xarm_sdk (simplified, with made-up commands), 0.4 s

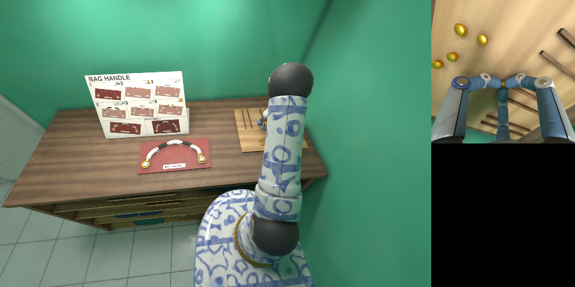R 546 -181 14, 0 0 -100, 100 1 0, 8, tips 0 -12 133, 10 6 134, -11 6 134. Base. Head -6 56. Camera 11 144 711, 56 -6 -82, -10 -99 0
arm.set_servo_cartesian([546.3, -180.7, 13.6, 179.9, -0.3, 90.7])
arm.set_gripper_position(49)
arm.move_thumb(0.0, -12.0, 133.0)
arm.move_index(10.3, 5.7, 133.7)
arm.move_middle(-10.8, 6.2, 133.7)
base.move(0.0, 0.0, 0.0)
head.move(-5.8, 55.6)

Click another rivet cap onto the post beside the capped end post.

arm.set_servo_cartesian([546.3, -180.6, 27.7, 179.9, -0.3, 90.7])
arm.set_gripper_position(0)
arm.move_thumb(0.0, -8.1, 130.4)
arm.move_index(5.2, 2.7, 128.7)
arm.move_middle(-5.8, 3.2, 128.7)
